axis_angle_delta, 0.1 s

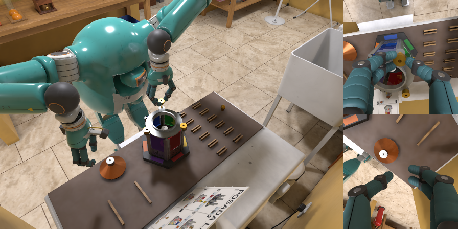R 413 -315 202, 0 0 -100, 70 -71 0, 27, tips 0 -22 145, 12 22 146, -12 21 146. L 367 -5 207, 0 0 -100, 21 98 0, 14, tips 0 17 145, 12 -15 146, -12 -15 146. Base. Camera 847 -362 777, -51 44 -74, 65 76 0

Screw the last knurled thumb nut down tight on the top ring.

right position: 0.0 0.0 0.0; gripper: 2.6; thumb: 0.0 0.2 0.0; index: 0.0 -0.2 0.0; middle: 0.0 -0.2 0.0
left position: 0.0 0.0 0.0; rotation: -0.05 0.76 -0.64 0.2; gripper: 0.0; thumb: 0.0 -1.1 -0.5; index: 0.0 0.8 -0.3; middle: 0.0 0.9 -0.4
base: 0.0 0.0 0.0
